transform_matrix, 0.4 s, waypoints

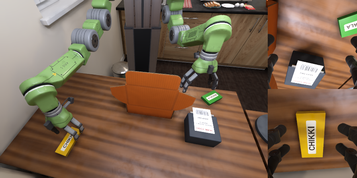R 708 -294 56, 10 -3 -99, 23 97 0, 80, tips 19 -48 147, 18 48 147, -18 49 147, -18 -48 147. L 481 282 129, 15 3 -99, -17 99 0, 120, tips 19 68 146, 18 -68 147, -18 -68 147, -18 68 147. Base. Camera 905 32 597, -64 -8 -76, -8 100 -4
right matrix: -0.969 0.226 0.102 0.708 0.224 0.974 -0.025 -0.294 -0.105 -0.002 -0.994 0.056; gripper: 0.080; thumb: 0.019 -0.048 0.147; index: 0.018 0.048 0.147; middle: -0.018 0.049 0.147; ring: -0.018 -0.048 0.147
left matrix: -0.974 -0.165 0.153 0.481 -0.163 0.986 0.028 0.282 -0.155 0.002 -0.988 0.129; gripper: 0.120; thumb: 0.019 0.068 0.146; index: 0.018 -0.068 0.147; middle: -0.018 -0.068 0.147; ring: -0.018 0.068 0.147
base: 0.000 0.000 0.000

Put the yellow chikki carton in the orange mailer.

right matrix: -0.969 0.226 0.104 0.708 0.225 0.974 -0.025 -0.295 -0.107 -0.001 -0.994 0.018; gripper: 0.069; thumb: 0.019 -0.042 0.147; index: 0.018 0.041 0.147; middle: -0.018 0.041 0.147; ring: -0.018 -0.041 0.147
left matrix: -0.975 -0.165 0.152 0.481 -0.162 0.986 0.028 0.282 -0.155 0.003 -0.988 0.130; thumb: 0.019 0.068 0.147; middle: -0.018 -0.069 0.147
